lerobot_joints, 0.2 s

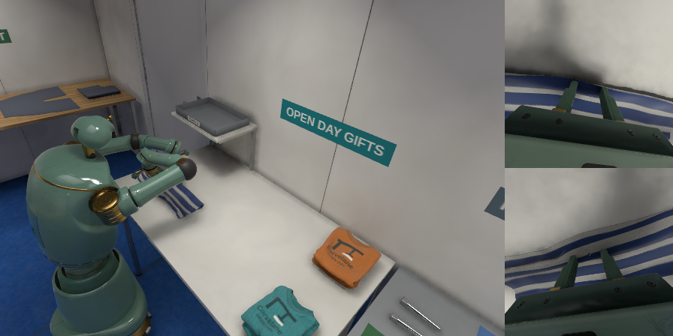R joints 122 10 -101 119 -121 95 -101, 421 8 31, 18 0 -98, -2 100 -1, 43. L joints 97 13 -75 94 125 -129 -54, 530 16 29, 2 0 -100, 3 -100 1, 42. Torso joints 155. Base. Camera -31 -1174 997, 56 60 -56, 76 -65 5
{"right_j1.pos": 122.1, "right_j2.pos": 10.3, "right_j3.pos": -100.7, "right_j4.pos": 119.2, "right_j5.pos": -120.6, "right_j6.pos": 95.5, "right_j7.pos": -101.4, "right_grip.pos": 39, "left_j1.pos": 97.1, "left_j2.pos": 13.3, "left_j3.pos": -74.8, "left_j4.pos": 93.7, "left_j5.pos": 124.9, "left_j6.pos": -128.6, "left_j7.pos": -54.4, "left_grip.pos": 38, "t1.pos": 154.8, "forward.pos": 0.0, "left.pos": 0.0, "turn_left.pos": 0.0}

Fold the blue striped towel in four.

{"right_j1.pos": 121.4, "right_j2.pos": 10.3, "right_j3.pos": -101.6, "right_j4.pos": 118.9, "right_j5.pos": -121.2, "right_j6.pos": 94.4, "right_j7.pos": -102.5, "right_grip.pos": 39, "left_j1.pos": 96.2, "left_j2.pos": 13.5, "left_j3.pos": -75.0, "left_j4.pos": 93.5, "left_j5.pos": 123.5, "left_j6.pos": -127.9, "left_j7.pos": -53.8, "left_grip.pos": 38, "t1.pos": 154.8, "forward.pos": 0.1, "left.pos": 0.0, "turn_left.pos": 0.0}
